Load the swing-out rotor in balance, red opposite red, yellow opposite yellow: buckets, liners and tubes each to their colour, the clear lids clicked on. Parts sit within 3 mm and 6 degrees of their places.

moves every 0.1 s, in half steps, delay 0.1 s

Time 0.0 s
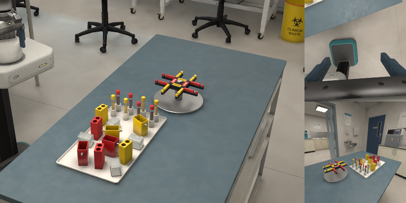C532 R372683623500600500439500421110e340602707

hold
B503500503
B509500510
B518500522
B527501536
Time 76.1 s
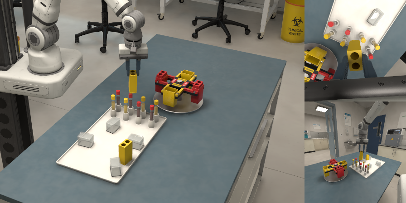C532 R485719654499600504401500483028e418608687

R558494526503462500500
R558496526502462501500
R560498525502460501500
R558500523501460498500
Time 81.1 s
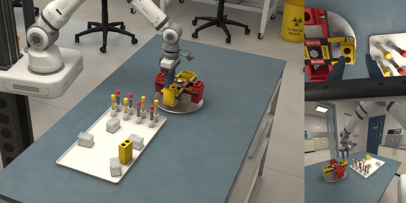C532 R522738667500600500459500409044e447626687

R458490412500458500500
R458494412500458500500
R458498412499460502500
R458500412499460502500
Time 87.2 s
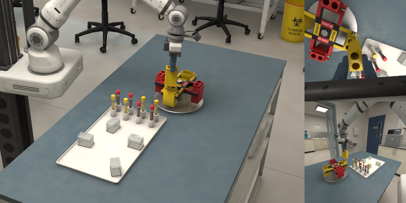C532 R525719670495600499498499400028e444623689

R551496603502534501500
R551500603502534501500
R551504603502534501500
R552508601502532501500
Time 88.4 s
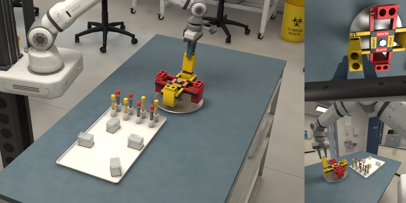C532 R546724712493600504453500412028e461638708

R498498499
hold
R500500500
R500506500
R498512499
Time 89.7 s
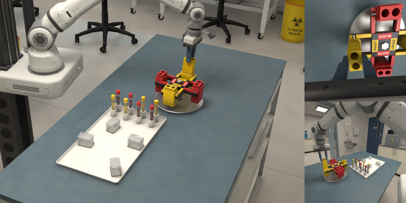C532 R546730711494600503453500412028e462639707

R495558503495500493500
R497558500
R498544499
R500528500
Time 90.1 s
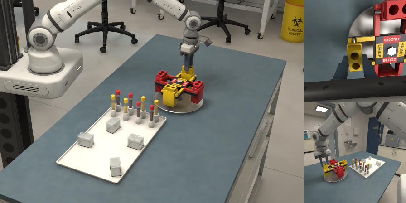C532 R545742712499600500453499412028e463640709

R499514502
hold
R500500500
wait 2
R500500500500500500510
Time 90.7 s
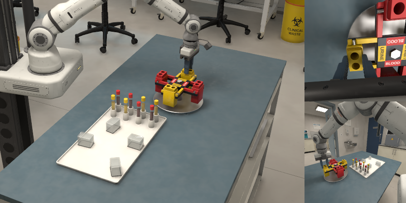C532 R545745712499600500453499412028e464642709

R499500502
hold
hold
R500498500
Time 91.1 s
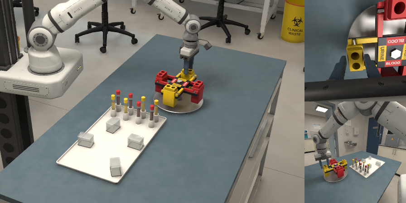C532 R545745712499600500453499412038e464642709

hold
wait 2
R498482499
R493466489500500500493
R476458460
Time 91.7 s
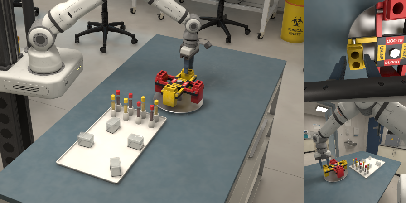C532 R545743712499600500453499412038e464642709

R458462428
R447470406
R441482401
R439492400500500500500
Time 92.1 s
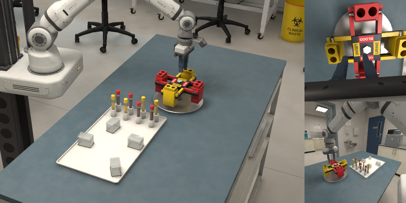C532 R536736697499600500453500412031e457633703

R440496398
R440502398498500499500
R440506398
R440508398500500500500
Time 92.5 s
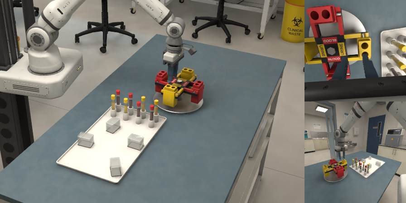C532 R524736676500600500453500412031e449626693

R440512398
R445518405
R451522417
R467520442
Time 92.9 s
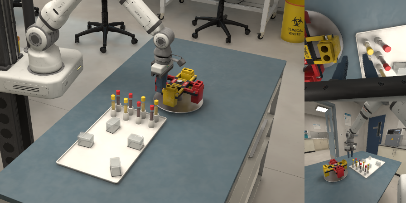C532 R512739655500600501453501412031e444624683

R479518468
R492512488
R498508496
hold
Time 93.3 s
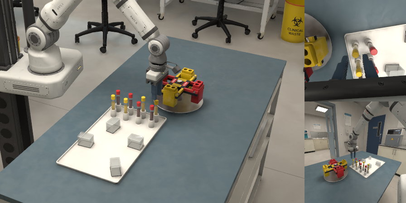C532 R508742649500600500453500412031e443625679

hold
hold
R499506502498500499500
R500516500
R500528500
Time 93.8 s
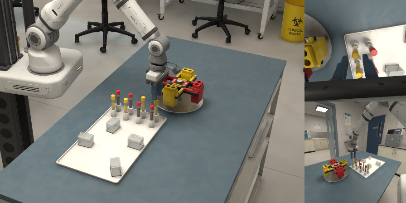C532 R508743649500600500453500412031e443625678

R501534498
R500530500
R499520502
hold
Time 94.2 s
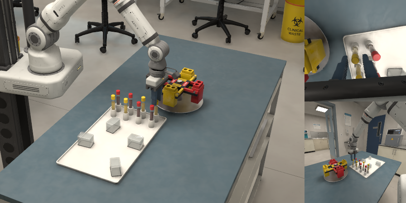C532 R508749649500600500453500412031e446628677

hold
R500500500
R500500500500500500482
hold
hold
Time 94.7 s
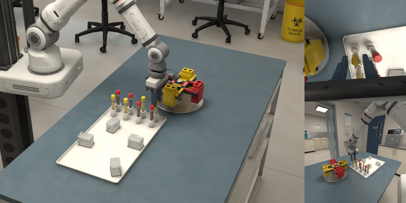C532 R508750649500600500453500412031e446628677

hold
hold
hold
hold
R500500500500500500496
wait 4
R500484500
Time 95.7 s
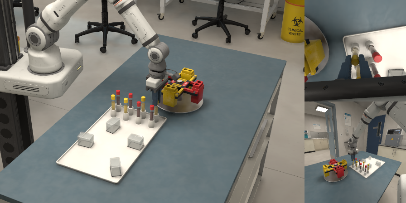C532 R508750649500600500453500412016e446628677

R500462500
R500430500
R500408503
R511400519
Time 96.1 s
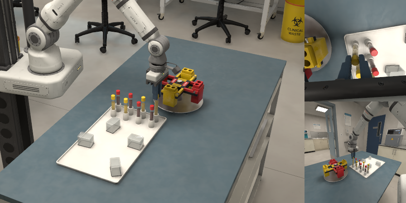C532 R509740649500600499453500412016e443625679

R522406543
R534422566
R540438578
R543454581
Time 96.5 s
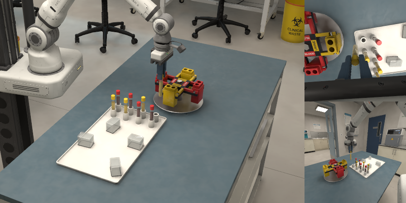C532 R513722659500600499453499412016e437619685

R541470574502502501500
R529488554
R516502531
R506508512
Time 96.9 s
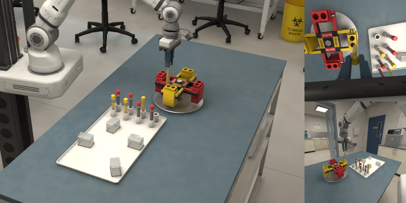C532 R521717672499600500452499412016e439619692

R502506504
hold
hold
hold
R502506501
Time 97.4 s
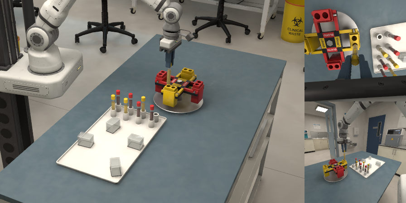C532 R521718673500600500452500412016e440619692

R502514501
R502518501
R500520500
R497538500501500498500
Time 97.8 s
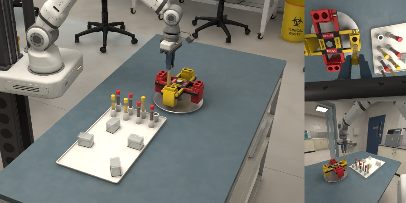C532 R521721673500600500452500412016e441620692

R497558500
R498572499501500498500
R500572500
R499558502
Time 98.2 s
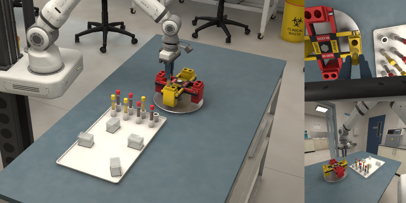C532 R521733673500600501452501412016e445623691

R499536502
R500518500
R500508500
hold
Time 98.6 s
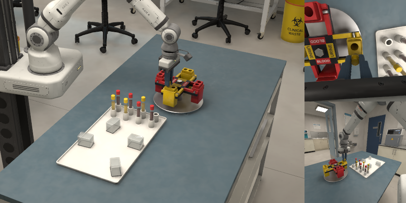C532 R521740673501600501452501412016e448626690

hold
R498500499500500500511
R500500500
hold
hold
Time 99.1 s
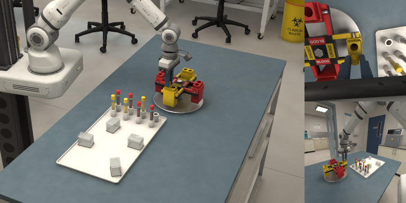C532 R521740673501600501452501412023e448626690

hold
hold
R500482500
R498466499
R494448498
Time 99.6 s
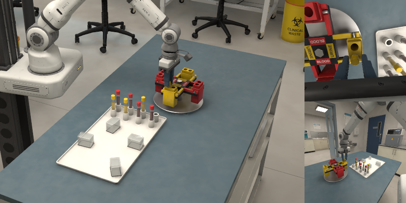C532 R521739673501600501452501412027e448626690

R485444490500500500504
R460466473
R432496453
R418522442499498502500
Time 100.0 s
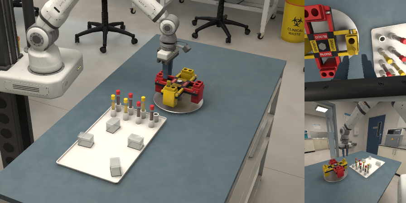C532 R518730671501600501452501412028e442621690

R417534441
R424542447
R434542455
R455534469
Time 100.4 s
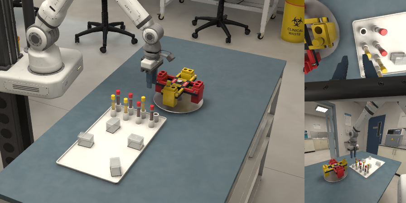C532 R501736659500600500453500412031e435618685

R477524484
R492514494
R496508499
hold
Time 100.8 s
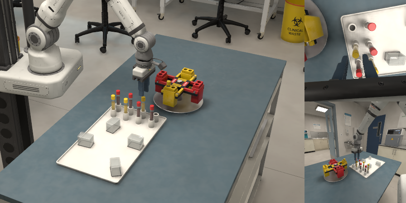C532 R495742655500600500453500412031e435618682

hold
hold
R500506500
R500514500
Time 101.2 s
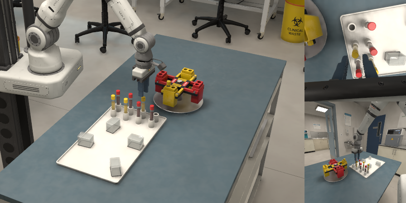C532 R494742655500600500453500412031e435618682

R500528500
R500536500
R500532500
R500520500
